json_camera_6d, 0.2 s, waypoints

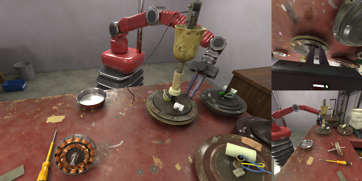R 269 17 696, -49 87 2, 72 42 -55, 17. Camera 479, 4 -82 -57
{"arm": {"position": [0.269, 0.017, 0.696], "rotation": [0.486, 0.255, 0.836, 0.723, 0.421, -0.548], "gripper": 0.017}}

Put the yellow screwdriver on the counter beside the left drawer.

{"arm": {"position": [0.269, 0.026, 0.702], "rotation": [0.485, 0.256, 0.836, 0.723, 0.421, -0.548], "gripper": 0.017}}
